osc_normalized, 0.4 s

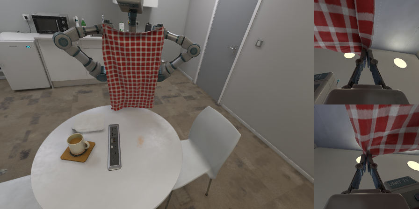R 228 -161 1390, 99 0 14, 0 100 -1, 2. L 232 185 1394, 99 1 15, -1 100 0, 3. Base. Camera 1241 -56 1562, -79 20 -57, 18 98 10

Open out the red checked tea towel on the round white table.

[0.011, 0.006, 0.000, 0.000, 0.000, 0.000, 0.90, 0.000, 0.000, 0.000, 0.000, 0.000, 0.000, 0.89, 0.000, 0.000, 0.000]
